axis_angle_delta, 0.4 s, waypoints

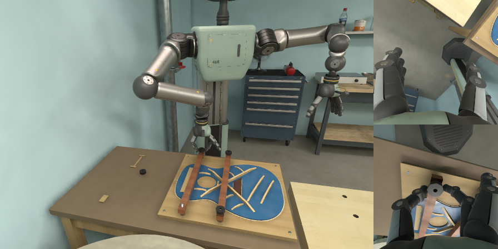R 240 -153 75, 0 0 -100, 10 99 0, 29, tips 0 -25 145, 23 91 138, 0 22 147, -23 92 138. L 371 415 276, -1 1 -100, 0 -100 -1, 126, tips 0 76 145, 23 -74 147, 0 -74 147, -23 -74 147. Base. Camera 1226 -391 670, -90 15 -41, 17 98 -3

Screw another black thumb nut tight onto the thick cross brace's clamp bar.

right position: 0.0 0.0 0.0; rotation: 0.00 0.00 -1.00 48.7; gripper: 1.4; thumb: 0.0 0.2 -0.1; index: 0.0 0.5 -0.4; middle: 0.0 -0.3 -0.1; ring: 0.0 0.5 -0.4
left position: 0.0 0.0 0.0; rotation: 0.47 -0.88 0.00 0.1
base: 0.0 0.0 0.0
